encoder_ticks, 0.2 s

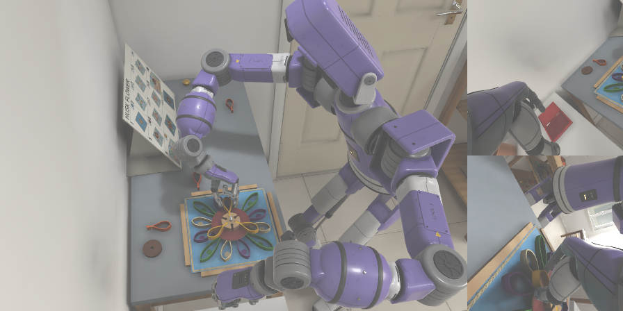R joints 114 43 -106 94 -46 67 40, 431 -79 46, 15 48 -87, -96 29 -1, 14, tips 15 26 125, 15 66 125, 7 44 63, -10 42 56. L joints 118 64 -77 94 90 -64 0, 578 283 221, 1 0 -100, -87 50 -1, 41, tips 15 -8 124, 15 -85 125, 6 -43 74, -10 -41 66. Torso joints 392. Base. Camera 742 635 1106, -29 -61 -74, -90 43 -1
3344,2539,837,3118,1522,2815,2501,14,15,26,125,15,66,125,7,44,63,-10,42,56,3391,2780,1170,3117,3073,1315,2043,41,15,-8,124,15,-85,125,6,-43,74,-10,-41,66,392,0,0,2048

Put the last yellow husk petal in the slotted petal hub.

3329,2547,841,3118,1525,2803,2484,0,15,34,123,16,58,123,7,44,64,-10,42,56,3391,2780,1170,3117,3073,1315,2043,41,15,-9,124,15,-85,125,6,-43,75,-10,-40,65,392,0,0,2048
